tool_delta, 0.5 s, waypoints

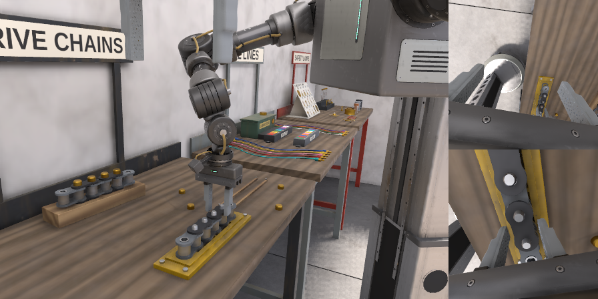R -5 370 825, 0 100 0, -89 0 45, 43. L -52 -8 376, 0 100 0, -83 0 56, 110. Base. Camera 440, 1 25 97, 100 -3 0

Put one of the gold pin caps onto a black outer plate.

R479530475500500500489 L500500500 B500500500
